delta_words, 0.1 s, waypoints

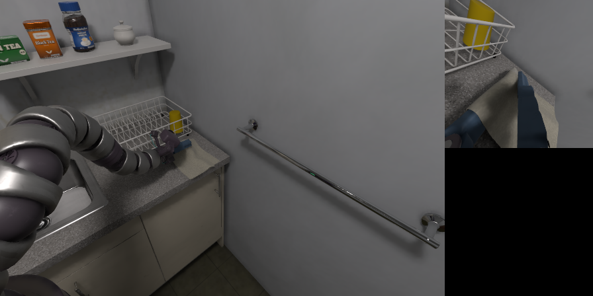R -167 627 843, 48 29 82, 76 -61 -23, 2. Camera 1594, 0 61 79, 100 0 0

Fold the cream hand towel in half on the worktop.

R left 28 down 12 away 32 tipnear 6 tipright 5 close 2
